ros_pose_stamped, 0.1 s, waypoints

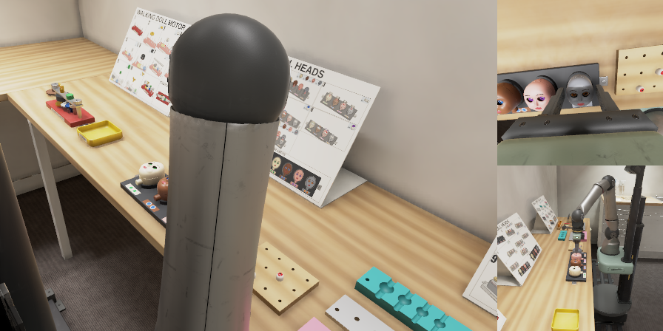R 303 286 53, 0 0 -100, -3 -100 0, 60. Base. Camera -97 -204 558, 60 61 -52, 73 -68 5
pose: {position: {x: 0.3030, y: 0.2865, z: 0.0525}, orientation: {x: -1.000, y: 0.014, z: 0.000, w: 0.001}}
gripper: {position: 0.0602}
base: {forward: 0.0000, left: 0.0000, turn_left: 0.000}

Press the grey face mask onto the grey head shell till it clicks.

pose: {position: {x: 0.3023, y: 0.2865, z: 0.0520}, orientation: {x: -1.000, y: 0.007, z: 0.001, w: -0.001}}
gripper: {position: 0.0629}
base: {forward: 0.0000, left: 0.0004, turn_left: 0.000}
